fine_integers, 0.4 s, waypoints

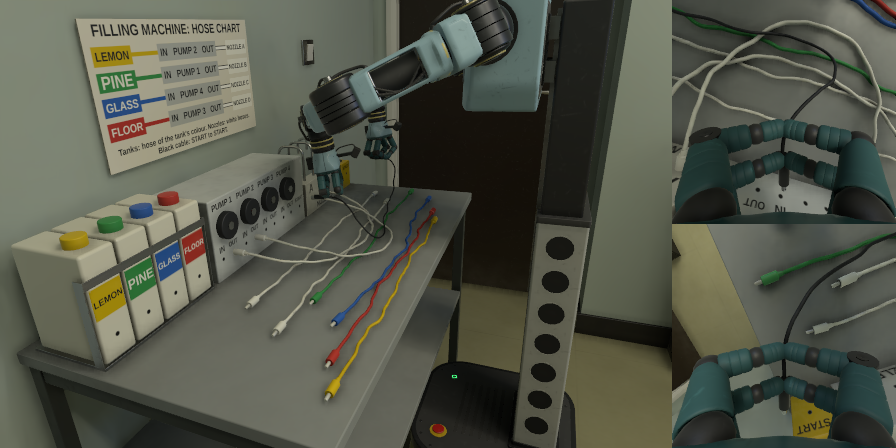R 435 -307 99, -15 6 -99, 34 94 0, 0, tips 19 -5 109, 19 6 109, -19 7 107, -19 -7 107. L 435 91 98, -16 -5 -99, -34 94 1, 0, tips 19 4 107, 19 -5 107, -19 -6 108, -19 7 108. Base. Camera -59 1178 501, 39 -85 -37, -92 -40 -5
43503,-30737,9863,-5143,-29414,-465,0,1857,-478,10923,1857,602,10881,-1857,679,10669,-1857,-734,10658,43524,9137,9822,5073,-29313,339,0,1855,404,10669,1857,-498,10696,-1857,-632,10777,-1857,728,10770,0,0,0

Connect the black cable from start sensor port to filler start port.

47827,-30984,5413,-436,-29858,-39,0,1857,1117,9323,1857,-1537,8515,-1857,-1128,8762,-1857,1072,8857,47898,4229,5416,357,-29878,-27,51,1855,-887,9473,1857,1393,8698,-1857,1343,8687,-1857,-1231,8708,9,-2,1
